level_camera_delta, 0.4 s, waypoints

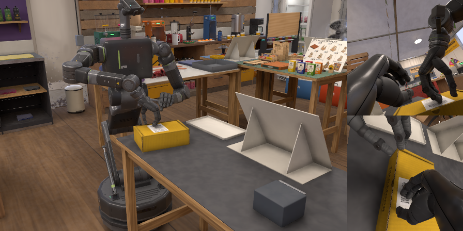R -128 547 1498, -12 99 0, 99 12 2, 24, tips 15 27 125, 21 66 125, 4 66 125, -12 67 122, -27 69 109. L -69 495 1587, -6 32 -94, -19 93 33, 15, tips 15 -32 124, 21 -62 125, 4 -62 126, -12 -62 121, -28 -64 109. Base. Camera 643, -1 32 95, 100 2 0

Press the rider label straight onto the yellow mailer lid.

R501510501500500500501i500501500m500502500l500500500 L500500501500500500499t500500500i500499500m500500500r500500500l500501500 B500500500
